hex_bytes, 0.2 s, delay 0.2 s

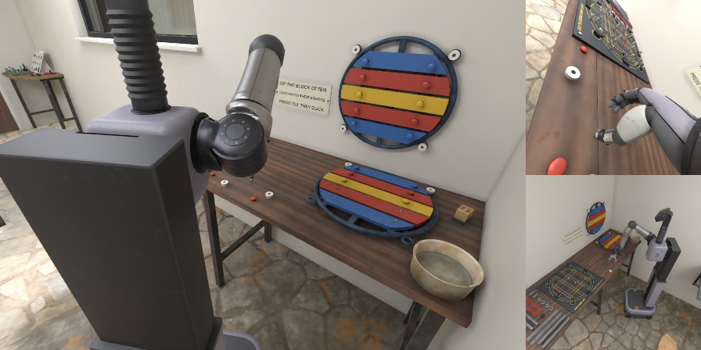R -52 525 880, 1 100 0, -20 0 98, 42, tips 12 12 105, 20 67 105, 5 67 105, -8 34 55. Base. Camera 594, 0 51 86, 100 0 0

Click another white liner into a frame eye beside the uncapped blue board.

9148CD88A80C7FF6F9795800800800800800800800800800800800800800800800
